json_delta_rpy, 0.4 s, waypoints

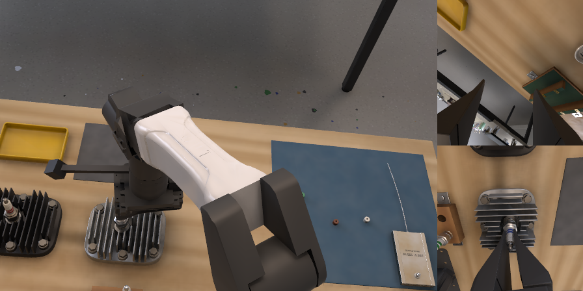R 249 -110 72, 0 1 -100, 97 23 0, 11. L 328 316 120, 49 -17 -85, -36 85 -38, 75. Camera -124 -212 832, 57 -5 -82, 9 -99 12

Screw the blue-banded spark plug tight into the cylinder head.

{"right": {"position": {"x": 0.0, "y": 0.0, "z": 1.1}, "rotation": {"roll": 0.0, "pitch": -0.5, "yaw": 13.2}, "grip": 0.35}, "left": {"position": {"x": 0.0, "y": 0.2, "z": -0.1}}}
